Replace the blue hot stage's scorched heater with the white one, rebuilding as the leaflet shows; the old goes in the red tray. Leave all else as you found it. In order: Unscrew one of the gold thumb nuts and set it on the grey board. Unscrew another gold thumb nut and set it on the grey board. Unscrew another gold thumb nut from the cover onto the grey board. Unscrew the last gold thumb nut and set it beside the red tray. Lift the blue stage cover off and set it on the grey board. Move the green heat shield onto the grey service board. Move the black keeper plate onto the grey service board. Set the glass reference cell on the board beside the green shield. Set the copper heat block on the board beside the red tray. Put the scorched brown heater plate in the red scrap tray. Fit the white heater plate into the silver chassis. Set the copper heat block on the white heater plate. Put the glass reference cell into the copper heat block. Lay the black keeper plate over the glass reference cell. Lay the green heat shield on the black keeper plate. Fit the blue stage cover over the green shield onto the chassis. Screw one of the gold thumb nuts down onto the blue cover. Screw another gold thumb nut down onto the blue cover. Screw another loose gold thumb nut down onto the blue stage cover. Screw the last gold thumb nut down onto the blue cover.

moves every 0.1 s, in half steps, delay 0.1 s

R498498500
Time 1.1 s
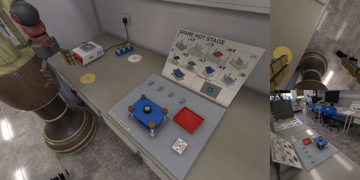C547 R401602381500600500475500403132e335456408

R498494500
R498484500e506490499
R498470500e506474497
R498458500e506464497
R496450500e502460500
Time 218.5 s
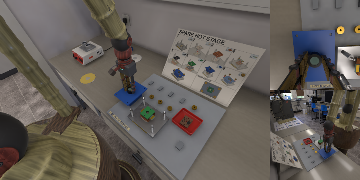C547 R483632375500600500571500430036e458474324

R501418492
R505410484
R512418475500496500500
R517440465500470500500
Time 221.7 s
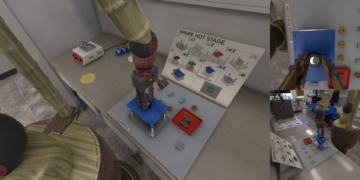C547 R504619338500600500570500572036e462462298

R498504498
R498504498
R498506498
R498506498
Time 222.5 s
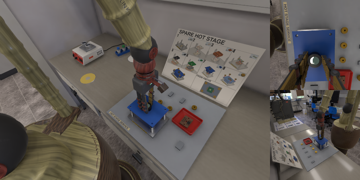C547 R504623339500600500570500572036e464465301

R498504500
R498504500
R498504498
R498504498
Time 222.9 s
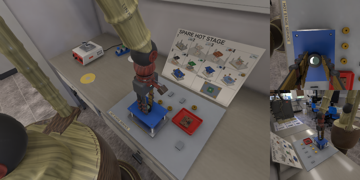C547 R504626339500600500570500572036e466466302

R498504498
R498504500
hold
R496496498
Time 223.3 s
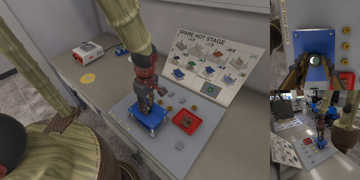C547 R504628339500600500570500572036e467467303

hold
hold
R498500498500500500512
hold
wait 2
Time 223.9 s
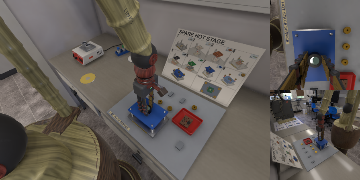C547 R504628338500600500570500572036e467467303

hold
hold
hold
hold
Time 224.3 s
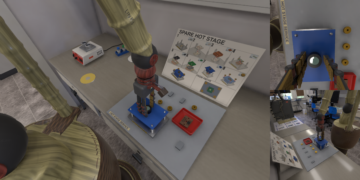C547 R504628338500600500570500572048e468468304

R496484500
R496462500500498500500
R500454504500496500500
R503462514502494500500
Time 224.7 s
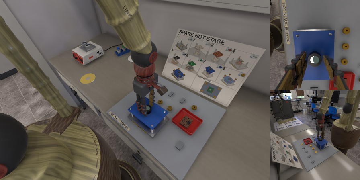C547 R504625339500600500569500572048e465465302

R507476535500494500500
R513488559500494500500
R515498580500494500500
R518502594500494500500
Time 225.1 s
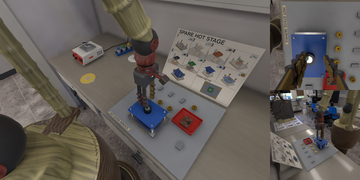C547 R506620346500600500566500575048e464464303

R520510594500492500500
R517524582502492500500
R511546561502494500500
R508564543502494498500
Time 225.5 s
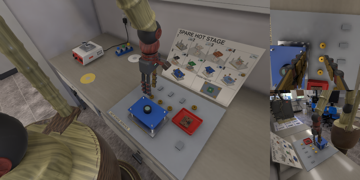C547 R510623366500600499562501578048e469471316

R504570524502494498500
R501564510
R498544502502498500500
hold
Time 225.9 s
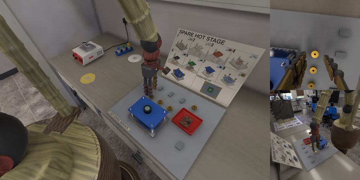C547 R512638373500600499559501581048e475482326

hold
hold
R498498498
R498506498500500500490
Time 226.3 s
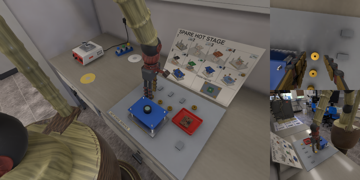C547 R512640373500600500559500581048e476484327

R498520498
R498528498
R496528498
R496520498
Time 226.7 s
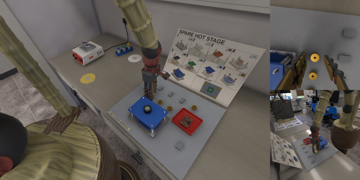C547 R512644373500600500559501581048e477487328

R498506498502500498500
hold
hold
hold
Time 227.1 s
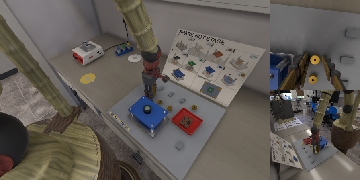C547 R512647373500600500559500581038e478488329

hold
hold
R496496500500500500479
hold
hold
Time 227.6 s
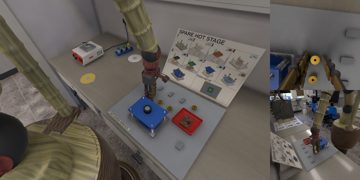C547 R512647373500600500559500581038e478488329

hold
hold
hold
hold
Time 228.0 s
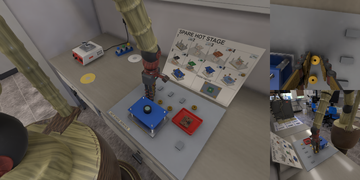C547 R512647373500600500559500581024e478488329

R498498498
hold
hold
R498490498500494500500
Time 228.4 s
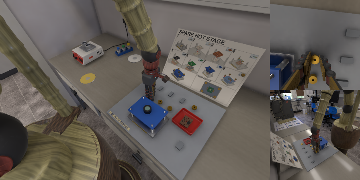C547 R512647373500600500559500581022e478488329

R498478498500482500500
R498460500500468500500
R498442498500456500500
R494428496500448500500
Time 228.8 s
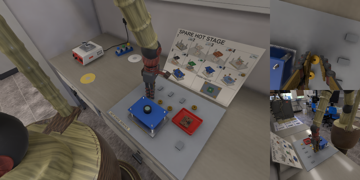C547 R512642373500600500544500590022e477485327

R491416489500446500500
R484420481498446500500
R480436474498446500500
R473460468500446500500
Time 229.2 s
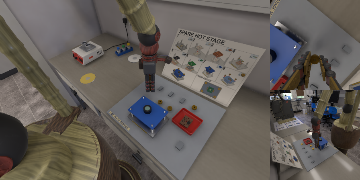C547 R509625370500600500504500600022e470474319

R469480461500446500500
R465492457500446500500
R467496457498446500500
R475502468498454500500
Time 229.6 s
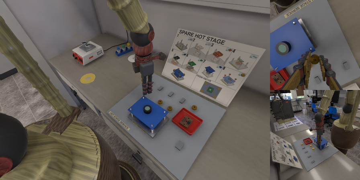C547 R503622362500600501464500593022e465469313

R484512481500464502500
R493514491500476502500
R496506496
hold
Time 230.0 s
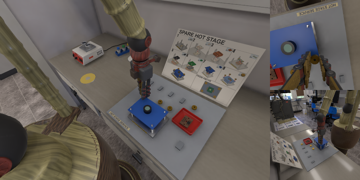C547 R501625358500600500443500582022e465468312

hold
hold
R498500500
R498504502
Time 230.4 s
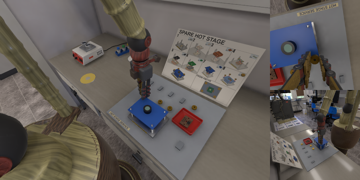C547 R500624358500600500443500582022e464468311

R496506502
R498506500
R498506498
R498506498
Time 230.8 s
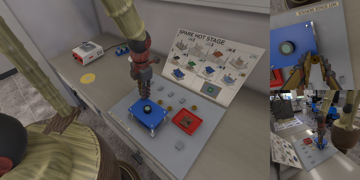C547 R500627358500600500443500582022e465469313

R498504500
hold
hold
R498500498500548498500
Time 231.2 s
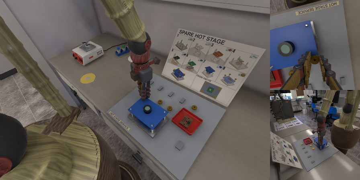C547 R500627358500600500443500582022e466470313

R498500498500598498500
R498500498500616500500
R498500498500618500500
R498500498500620500500
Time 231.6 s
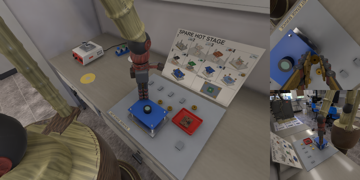C547 R500627358500600500507500600022e466470313

R498500498500620500500
R498500498500618500500
R498500498500618500500
R496500498500620500500
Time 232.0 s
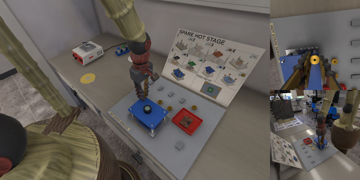C547 R501628358500600500582500558022e466470313

R496500498500620500500
R496500498500620500500
R496500498500620500500
R496500498500618500500
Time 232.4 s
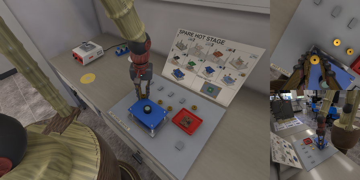C547 R500628358500600500596500473022e466470313

R496500498500618500500
R496500498500620500500
R496500498500620500500
R496500500500618500500
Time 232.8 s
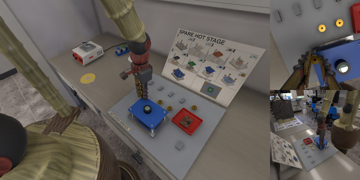C547 R500628358500600500540500408022e466470313

R496500500500618500500
R496500500500620500500
R496500500500620500500
R498500500500620500500
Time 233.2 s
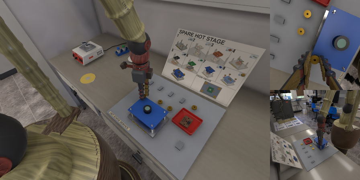C547 R500628358500600500455500411022e466470313

R498500500500618500500
R498500500500618500500
R498500500500620500500
R498500500500620500500
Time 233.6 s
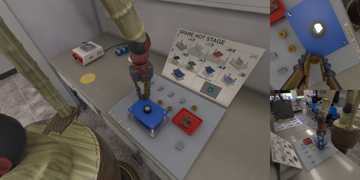C547 R500628358500600500402500478022e466470313

R498500500500610500500
R498500498500570500500
R498500498500526500500
R498498498500506500500
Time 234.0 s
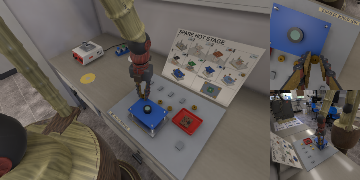C547 R500628358500600500409500541022e466470313

hold
hold
R498500498500498500510
R498500498500492500509
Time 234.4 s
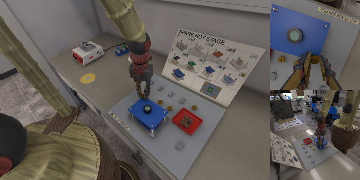C547 R500628358500600500409500541022e466470313

R496500498500476500500
R496500498500456500500
R496500498500424500500
R498498498500396500500
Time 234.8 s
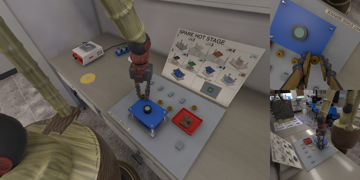C547 R500628358500600500402500517028e466470313

R498494498500384500500
R498494498500382500500
R496496498500382500500
R498498498500382500500
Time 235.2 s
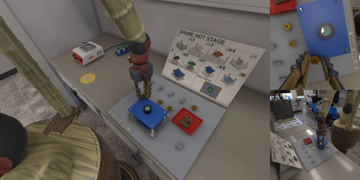C547 R500628358500600500423500436031e466470313

R498498498500382500500
R498496498500382500500
R498496498500382500500
R500496500500380500500
